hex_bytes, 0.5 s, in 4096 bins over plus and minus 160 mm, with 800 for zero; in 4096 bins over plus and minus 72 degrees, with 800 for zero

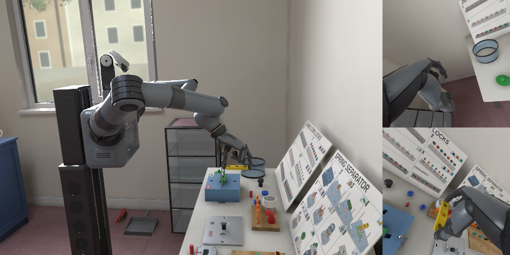R 153 396 1095, 2 100 0, 95 -2 -30, 52, tips 16 -1 123, 28 91 125, 6 44 64, -13 42 57. L 76 359 1624, 1 100 1, -97 1 -22, 23, tips 18 -19 108, 26 -73 109, 6 -44 75, -13 -40 66. Base. Camera 573, -1 22 98, 100 5 0

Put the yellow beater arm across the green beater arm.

CE34EA8708018027DD9B2800800800800800800800800800800800800800800800800800800C31800800800800800800800800800800800800800800800
